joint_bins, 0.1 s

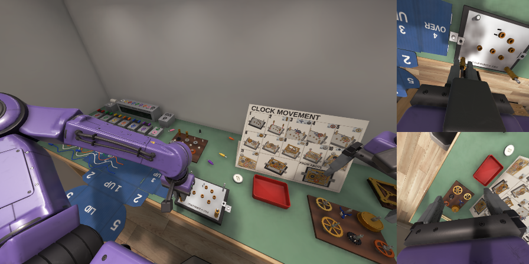R joints 155 60 60 115 82 131 -132, 370 -246 273, 0 0 -100, 69 72 0, 94. L joints 147 50 45 143 -44 -79 97, 312 161 67, 0 0 -100, 0 -100 0, 18. Torso joints 672. Base. Head 20 40. Camera 130 29 547, 72 26 -65, 34 -94 0

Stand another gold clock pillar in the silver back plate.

128 128 128 128 128 128 128 255 133 129 130 126 136 123 126 49 128 128 128 128 128 128
